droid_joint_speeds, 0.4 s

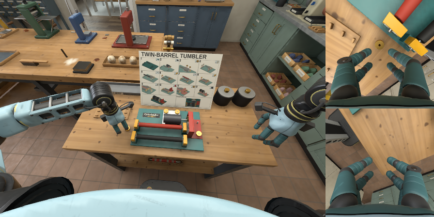R joints 96 96 -92 135 -88 93 -113, 328 -342 176, 1 0 -100, 88 -47 0, 30, tips 18 -23 131, 19 23 131, -19 23 131, -19 -23 131. L joints 62 66 -78 125 -107 85 -84, 376 228 65, 0 0 -100, -80 -60 0, 34, tips 18 25 131, 19 -25 131, -19 -25 131, -19 25 131. Torso joints 770. Base. Camera 125 5 580, 58 5 -81, 8 -100 0

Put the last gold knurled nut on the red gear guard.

[0.00, 0.00, 0.00, 0.00, 0.00, 0.00, 0.00, 0.73, 0.000, 0.000, 0.000, 0.000, 0.000, 0.000, 0.000, 0.000, 0.000, 0.000, 0.000, 0.000, -0.08, -0.04, -0.10, -0.09, -0.13, -0.14, -0.01, 0.70, 0.000, 0.000, 0.000, 0.000, 0.000, 0.000, 0.000, 0.000, 0.000, 0.000, 0.000, 0.000, 0.000, 0.000, 0.000, 0.000]
